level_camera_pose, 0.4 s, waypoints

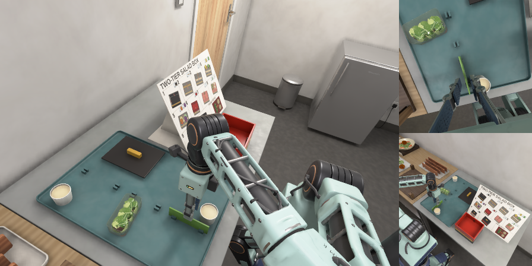R 50 576 362, -1 100 0, 42 0 91, 26. Base. Camera 663, 8 64 76, 99 -12 0
R513644340499600500542500591026 B500500500

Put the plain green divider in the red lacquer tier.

R512655340
